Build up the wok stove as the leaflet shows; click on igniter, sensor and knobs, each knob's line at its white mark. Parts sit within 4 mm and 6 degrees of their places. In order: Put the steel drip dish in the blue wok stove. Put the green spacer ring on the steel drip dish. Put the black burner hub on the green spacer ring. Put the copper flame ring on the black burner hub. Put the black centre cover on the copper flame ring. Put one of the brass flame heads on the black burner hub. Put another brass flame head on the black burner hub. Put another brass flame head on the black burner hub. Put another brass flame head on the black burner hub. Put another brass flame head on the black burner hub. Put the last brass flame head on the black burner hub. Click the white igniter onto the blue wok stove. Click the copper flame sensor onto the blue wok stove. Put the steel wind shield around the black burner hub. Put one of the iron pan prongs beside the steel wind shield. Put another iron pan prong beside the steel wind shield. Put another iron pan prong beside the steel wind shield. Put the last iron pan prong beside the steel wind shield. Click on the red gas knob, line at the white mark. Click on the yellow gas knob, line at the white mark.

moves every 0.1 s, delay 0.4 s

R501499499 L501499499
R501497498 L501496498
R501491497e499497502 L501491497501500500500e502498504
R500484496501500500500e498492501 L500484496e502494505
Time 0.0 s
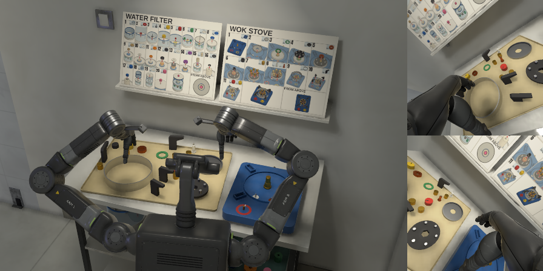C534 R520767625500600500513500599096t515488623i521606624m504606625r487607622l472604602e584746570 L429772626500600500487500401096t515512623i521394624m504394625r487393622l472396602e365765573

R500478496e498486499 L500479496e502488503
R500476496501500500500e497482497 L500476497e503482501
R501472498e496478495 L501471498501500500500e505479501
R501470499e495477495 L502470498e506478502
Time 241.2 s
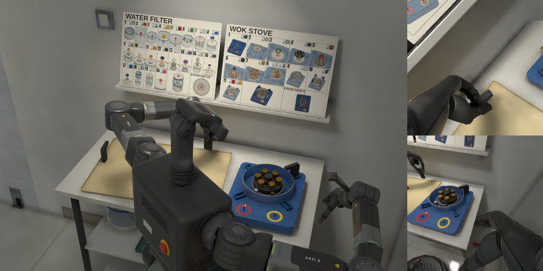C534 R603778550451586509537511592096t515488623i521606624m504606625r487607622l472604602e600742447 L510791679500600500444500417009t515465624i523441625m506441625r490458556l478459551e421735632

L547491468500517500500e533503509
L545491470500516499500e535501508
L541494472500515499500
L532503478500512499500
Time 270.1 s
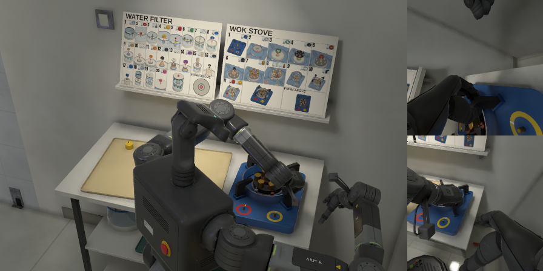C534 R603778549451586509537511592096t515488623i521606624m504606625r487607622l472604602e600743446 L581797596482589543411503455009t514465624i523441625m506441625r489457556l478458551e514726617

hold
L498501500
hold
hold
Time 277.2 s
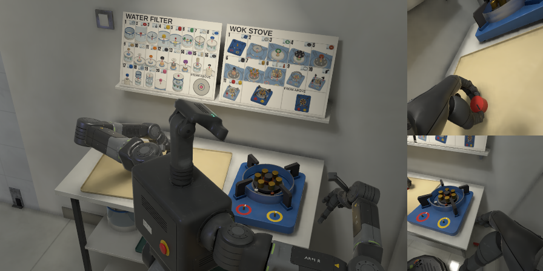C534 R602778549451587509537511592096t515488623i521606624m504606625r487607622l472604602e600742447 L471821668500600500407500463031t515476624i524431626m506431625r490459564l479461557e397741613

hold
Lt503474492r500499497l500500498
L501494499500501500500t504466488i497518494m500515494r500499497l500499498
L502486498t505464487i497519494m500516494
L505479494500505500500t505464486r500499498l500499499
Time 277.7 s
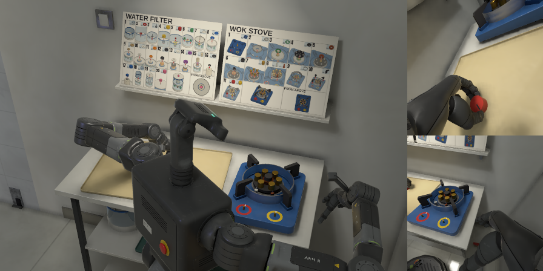C534 R602778549451587509537511592096t515488623i521606624m504606625r487607622l472604602e600742447 L471821668500600500407500463030t515476624i524432625m506432625r490459561l479460554e397741613

L511477488500511500500i497520494l500499499
L516479482500516500500
L519482479500519500500
L520486478500520500500
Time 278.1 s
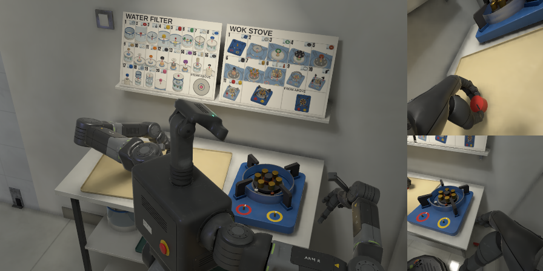C534 R602778550451587509537511592096t515488623i521606624m504606625r487607622l472604602e600742447 L471819668500600500407500464029t515476624i524432625m506432625r490459557l478460552e396741612

L521486478500520500500e508503508
L519487478499520500500e508500509
L520487478499520500500e509497510
L519488478500520500500e512497512
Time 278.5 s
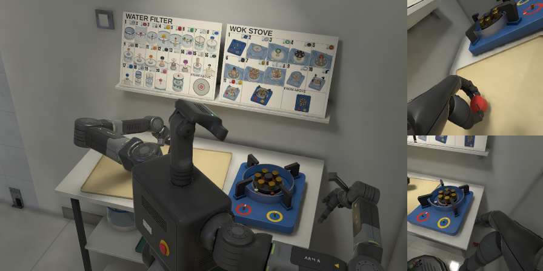C534 R602778549451587509537511592096t515488623i521606624m504606625r487607622l472604602e600742447 L476811662500600500402500482029t515475624i524432626m506432625r490458556l478459551e396741612

L520487478500520500500
L519488478500520500500
L520488478500520500500
L520488478500520500500
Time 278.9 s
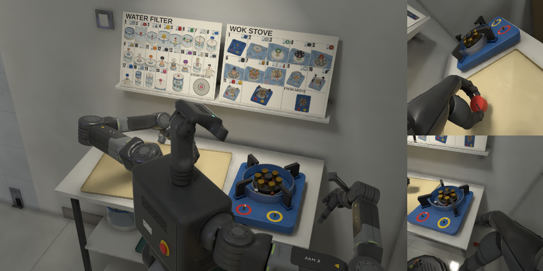C534 R602778549451587509537511592096t515488623i521606624m504606625r487607622l472604602e600742447 L484806654500600500400500510029t515475624i524432626m506432625r490458556l478459551e399741616

L520488478500520500500
L520488478500520500500
L519488477499520501500
L519489478499520501500
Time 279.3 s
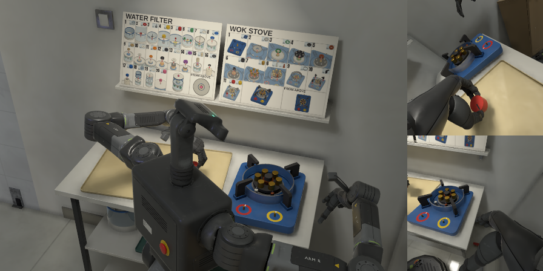C534 R602778549451587509537511592096t515488623i521606624m504606625r487607622l472604602e600742447 L492802645500600500407500537029t515475624i524432626m506431625r490458556l478459551e405738621

L519489478500520500500
L519489478500519500500
L519489477500520500500t506465486i497521493m499517493r500499499
L519490478500520500500e531487512
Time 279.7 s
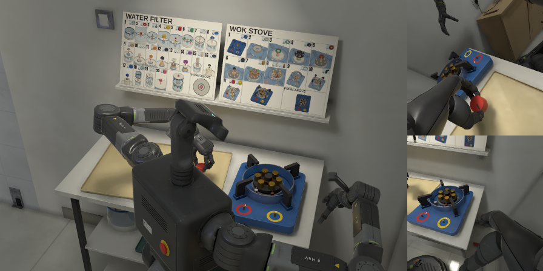C534 R602778549451587509537511592096t515488623i521606624m504606625r487607622l472604602e600742447 L500797636500600500421500561029t515475624i524432626m506432625r490458556l478459551e412735627

L520490478500520500500e532486511
L519490478500520500500e534486511
L519491478500520500500e535489510
L519490477499520500500e536488508
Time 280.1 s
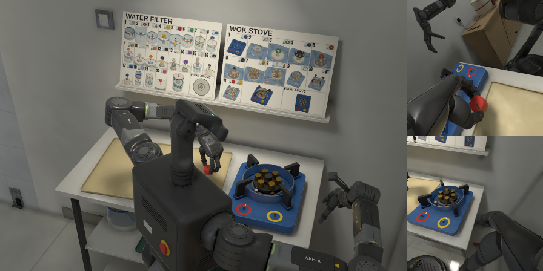C534 R603778549451587509537511592096t515488623i521606624m504606625r487607622l472604602e600742447 L507793628499600500441499581029t515476624i525432626m506432625r490458556l478459551e423731633

L519491478499519500500
L519491478500520500500
L519491477500520500500
L518493478500520500500
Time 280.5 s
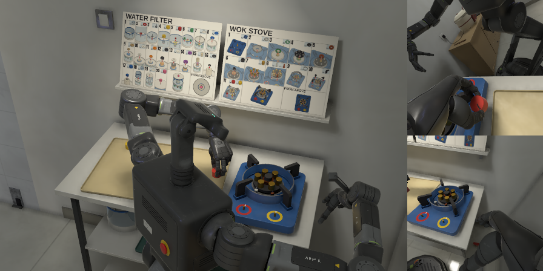C534 R603778550451586509537511592096t515488623i521606624m504606625r487607622l472604602e600742447 L515790619499600501466499594029t516476624i525432626m506432625r490457556l478459551e436725637

L519494477500520500500
L519497477500520500500e540493498
L518502478500519500500e540494496
L518510478500519500500e543499494
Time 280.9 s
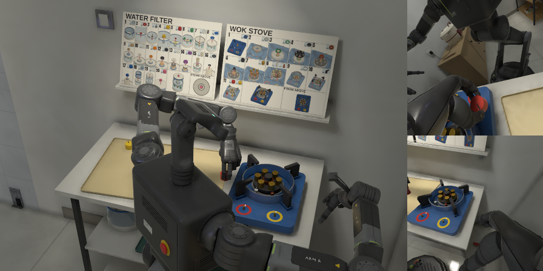C534 R603778549451586509537511592096t515488623i521606624m504606625r487607622l472604602e600742447 L523787611499600500493500600029t516476624i525432626m506432625r490457556l478459551e451722639

L518520478500520500500e545506493
L517527480501519499500
L515529483500516499500
L511528487500512499500
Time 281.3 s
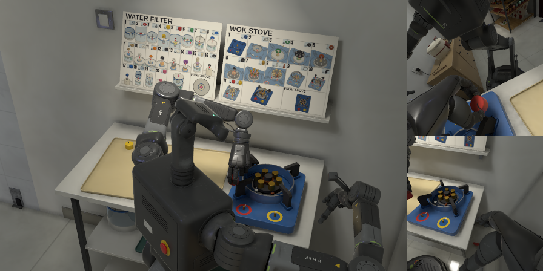C534 R603778549451586509537511592096t515488623i521606624m504606625r487607622l472604602e600742447 L531786602499600500520500598029t516476624i525432626m506432625r490457556l478459551e467719639

L507524490500509500500
L503517494
L501508497500502500500e508502497
hold
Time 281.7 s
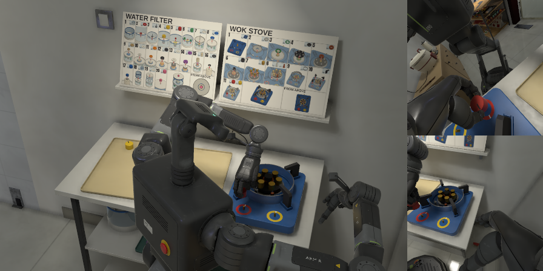C534 R603778549451586509537511592096t515488623i521606624m504606625r487607622l472604602e600742446 L537794595499600501542499591029t516476624i525432626m506432625r490457556l478459551e483723635

hold
L498499500
hold
hold
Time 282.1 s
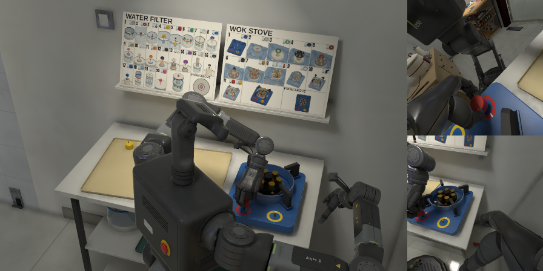C534 R603778549451586509537511592096t515488623i521606624m504606625r487607622l472604602e600742446 L540803591499600501552500586029t516476624i525432626m506432625r490457556l478459551e490727633

L498499501
L497499501
hold
hold
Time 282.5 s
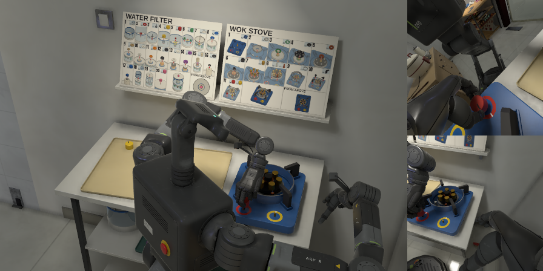C534 R603778549451586509537511592096t515488623i521606624m504606625r487607622l472604602e600742446 L540803591499600501552500586029t516476624i525432626m506432625r490457556l478459551e490726633

hold
L500500500501501500500t504464486i496522492m500516494
L500503499502502500500
L500505498503503500500
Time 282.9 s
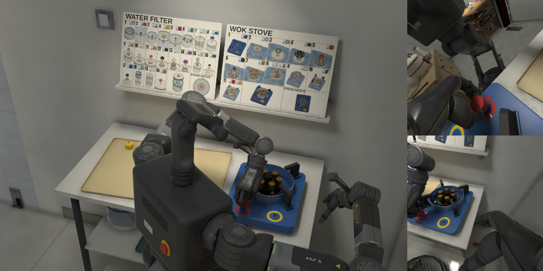C534 R603778549451586509537511592096t515488623i521606624m504606625r487607622l472604602e600742446 L540803592499600501552500586029t516476624i525432626m506432625r490457556l478459551e489727634

L500505498
L500505499
L499505500
L498505500
L499505500
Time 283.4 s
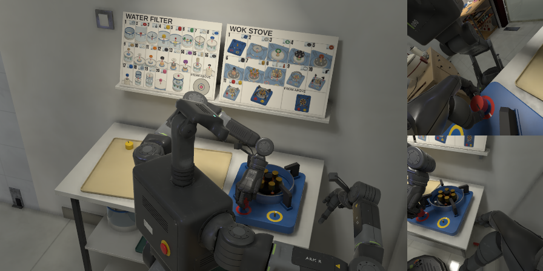C534 R603778549451586509537511592096t515488623i521606624m504606625r487607622l472604602e600742446 L540804591499600503554498584029t515476624i525432626m507432625r490457556l478459551e491727633

L499506500
L499506500
L499505500
L499505500
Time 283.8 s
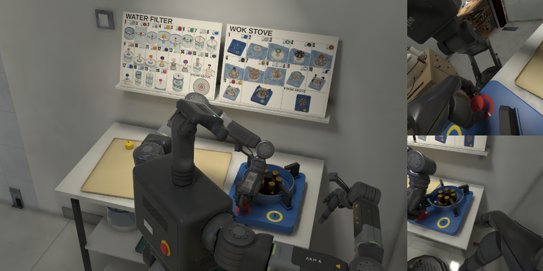C534 R603778549451586509537511592096t515488623i521606624m504606625r487607622l472604602e600742446 L540807591499600504554497584029t515476624i525432626m507432625r490457556l478459551e491728633

L499504500
L499499500
hold
hold
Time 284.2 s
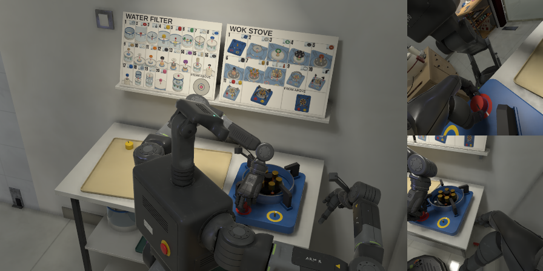C534 R603778549451586509537511592096t515488623i521606624m504606625r487607622l472604602e600742446 L540809591499600504554497584029t515476624i525432626m507432625r490457556l478459551e492729633

hold
hold
hold
L499499501500498500500
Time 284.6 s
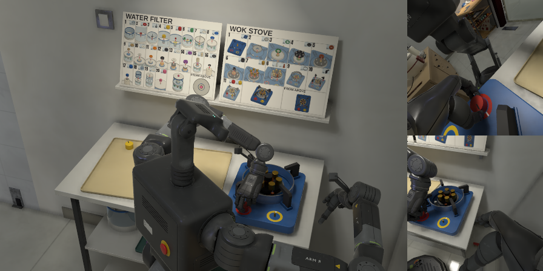C534 R603778549451586509537511592096t515488623i521606624m504606625r487607622l472604602e600742447 L540809591499600504554497584029t515476624i524433625m507432625r490457556l478459551e492730633

L499500501500497500500
L499503500
L499507500
L499510500t506464485i496521493m499515494
L499512501
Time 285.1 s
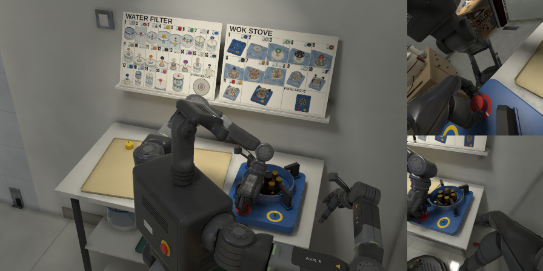C534 R603778549451586509537511592096t515488623i521606624m504606625r487607622l472604602e600742447 L540809591499600504553498585029t515475624i524433625m507432625r490457556l478459551e492730633

L499512501t504465486i497519494m499516493
hold
L499507501
L499502501
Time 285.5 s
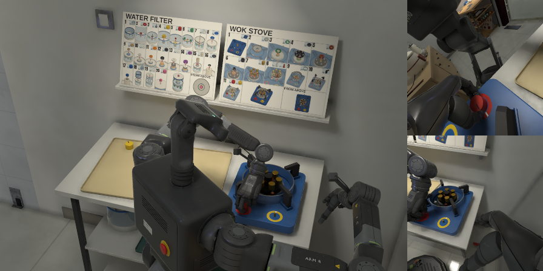C534 R603778549451586509537511592096t515488623i521606624m504606625r487607622l472604602e600742447 L540810591499600503552498585028t515476624i524433625m507433624r490457556l478459551e491731633

L499498501
L499496501
L499496501
L499496500
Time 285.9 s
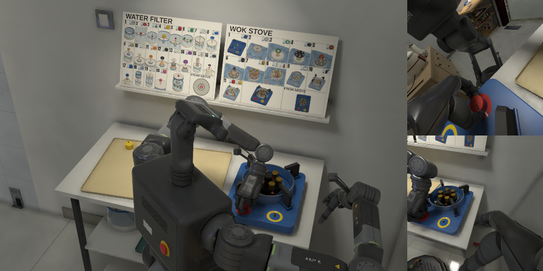C534 R603778549451586509537511592096t515488623i521606624m504606625r487607622l472604602e600742447 L540810591499600503552498585028t515476624i524433625m506433624r490457556l478459551e491731633

hold
hold
Lt502481495i498510497m500509497
L499497500t500500499i500501500m500501500
Lt500501500i500499500m500499500
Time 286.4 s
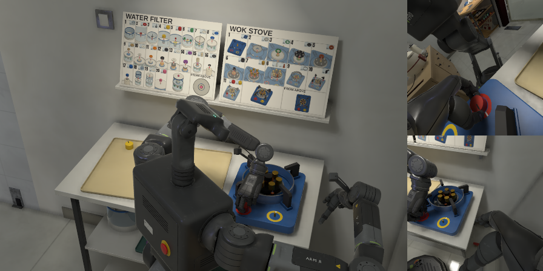C534 R603778549451586509537511592096t515488623i521606624m504606625r487607622l472604602e600742446 L540810591499600503552498585029t515476624i524432625m506432625r490457556l478459551e491731633

L499497500t500501500i500499500m500499500
L499496500t500501500i500499500m500498499
L499494500t500502500i500498500m500498499
L499487500t500507500i499492499m500492499r500501504l500501503e499491500
L498480501500499500500i499492499m500491500e496487501
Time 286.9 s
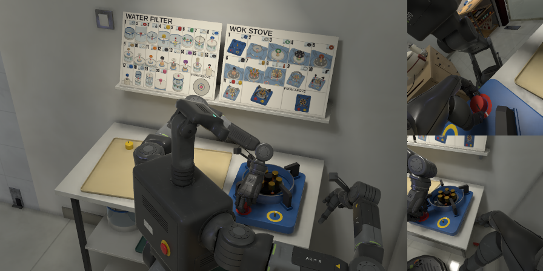C534 R603778549451586509537511592096t515488623i521606624m504606625r487607622l472604602e600742446 L540809591499600504552497585033t515478624i524430626m506430625r490457556l478459551e491731633

L493472505500495500500i499495500m500495501r500502507l501502506e487483504
L487467510500492500500t500501500i500499500r500501504
L480463517500487500500m500501500r500500504l500500503
L475465522500483500500m500501500r500500502l500500502
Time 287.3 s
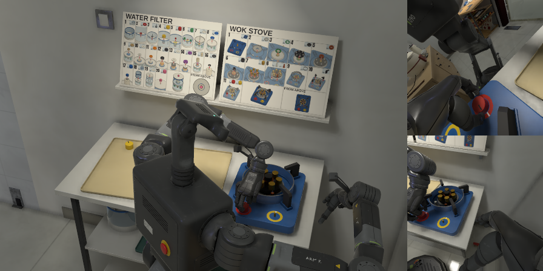C534 R603778549451586509537511592096t515488623i521606624m504606625r487607622l472604602e600742446 L540807591499600504552497585039t515481624i524427626m506427625r490458556l478459552e491729633

L472477525499481500500r500500502
L471489527499480500500r500500502e449498507
L470499528500479500500r500500502l501500501e449503505
L471502527500479500500r500501501e449506502
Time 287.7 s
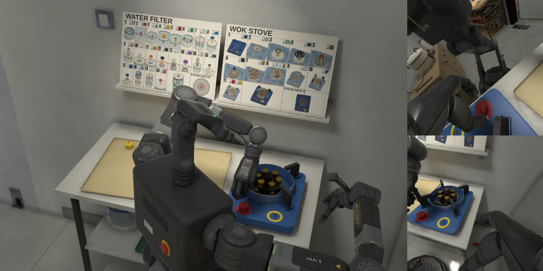C534 R603778549450586509537511592096t515488623i521606624m504606625r487607622l472604602e600742446 L535793596499600504540497592048t514485624i524422625m506422625r490459563l478460557e481722636

L471502526500479500500e450508499
L470505526500479501500e453510496
L471503527500480500500e454511493
L470503527500480500500e453510490
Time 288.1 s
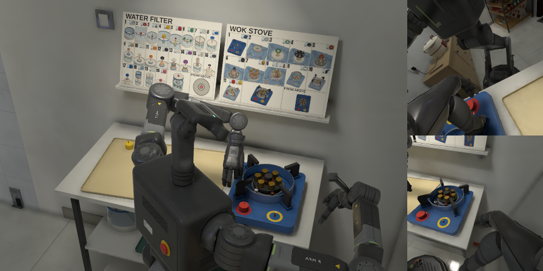C534 R603778549450586509537511592096t515488623i521606624m504606625r487607622l472604602e600742447 L525789606498600503517498599048t514485624i524422625m506422625r490459566l479461559e460721639

L470503526500479500500
L470503526500479500500
L471504526500479500500
L471504527500479500500
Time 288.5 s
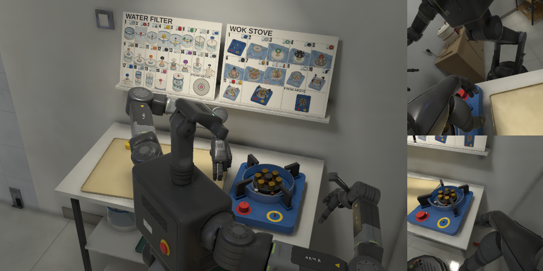C534 R603778550451586509537511592096t515488623i521606624m504606625r487607622l472604602e600742447 L512791618498600502484498599048t514485624i524422625m506422625r490460566l479461559e441725638

L471504526500480500500
L471504526501480500500
L472505526501480500500
L472504526500479500500
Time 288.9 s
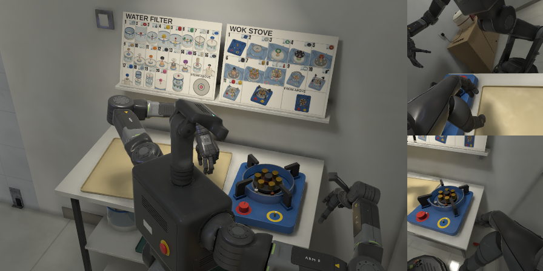C534 R603778549451586509537511592096t515488623i521606624m504606625r487607622l472604602e600742447 L500793629498600500456499590048t514485624i524422625m506422625r490460566l479461559e423730633

L471505526500479500500e477513481
L471505526500480500500e479514481
L472505526501480500500
L472504526501479500500
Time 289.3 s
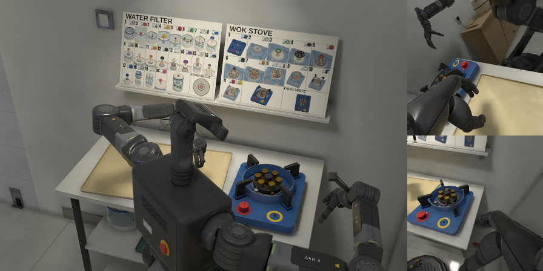C534 R602778549451586509537511592096t515488623i521606624m504606625r487607622l472604602e600742447 L489795640498600500433499574048t514485624i524422625m506422625r490460566l479461559e410736626

L471505526500479500500
L471505526500479500500
L472505526501480500500
L472506526501480500500
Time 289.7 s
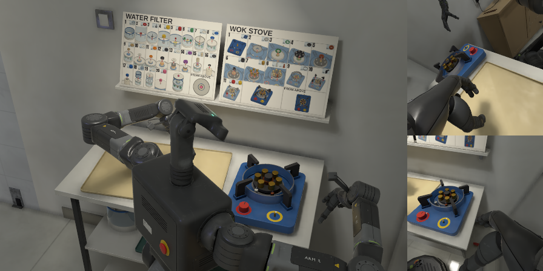C534 R602778549451587509537511592096t515488623i521606624m504606625r487607622l472604602e600742447 L477797651499600499415499552048t514485624i524422625m506422625r490460566l479461559e402741618

L472506527501479500500e492507489
L471506526500479500500
L472505526500480500500
L472506526501479500500
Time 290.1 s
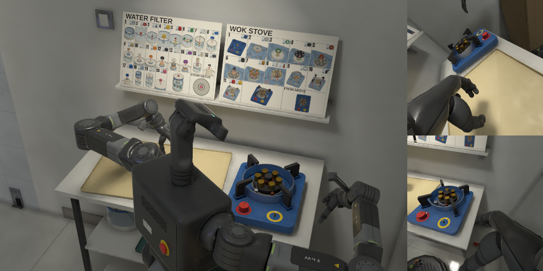C534 R602778549451587509537511592096t515488623i521606624m504606625r487607622l472604602e600742447 L465799661499600499403500526048t514485624i524422625m506422625r490460566l479461559e396743612

L473506526501479501500
L472506526501479501500
L471506526501480500500
L471507526501480500500
